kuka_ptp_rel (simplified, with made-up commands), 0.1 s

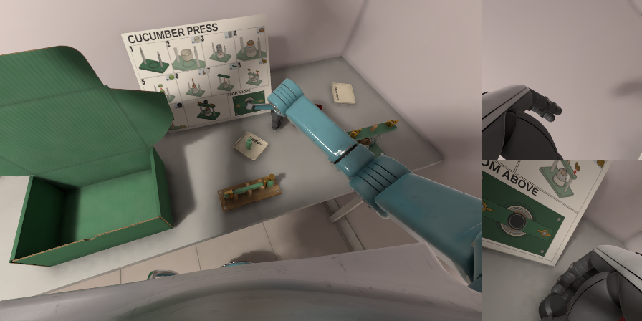R joints 43 15 -39 76 2 -78 57, 599 -192 21, 0 0 -100, 91 -41 0, 28, tips 15 22 124, 21 65 126, 4 65 126. L joints 111 12 -45 78 47 -94 35, 580 61 601, 42 -11 -90, -87 22 -44, 96, tips 15 12 123, 21 -106 124, 4 -106 125. Torso joints 339. Base. Camera 125 -8 560, 52 -6 -85, -12 -99 0

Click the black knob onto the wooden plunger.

R: PTP_REL {A1 0.14, A2 0.09, A3 0.13, A4 0.54, A5 0.15, A6 -0.59, A7 -0.17}
R: GRIP(12.7)
